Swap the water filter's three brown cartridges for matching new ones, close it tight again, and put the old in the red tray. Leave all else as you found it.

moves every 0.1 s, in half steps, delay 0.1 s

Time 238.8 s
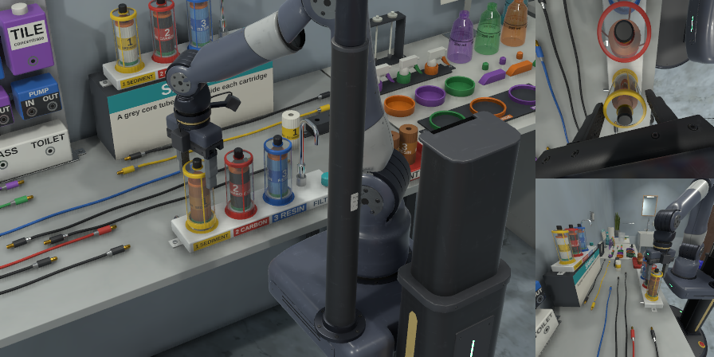C535 R459753609501600501564500423067e524645584

R502500501499618502500
R501498498500616500500
R501498498500618500500
R502500501500618500500
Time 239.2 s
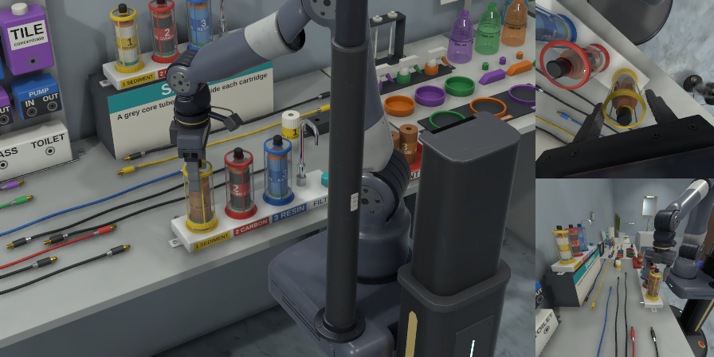C535 R459753609500600500481500402067e524645585

R502500501500616500500
R502500501499616502500
R502498501499618502500
R503498499500618500500
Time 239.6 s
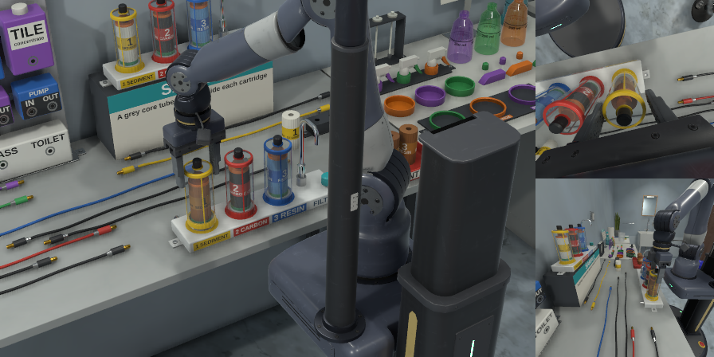C535 R459753609500600500412500453067e524645585

R501500498500614500500
R500500500500596500500
R502498501500576500460
R502498501500542500460
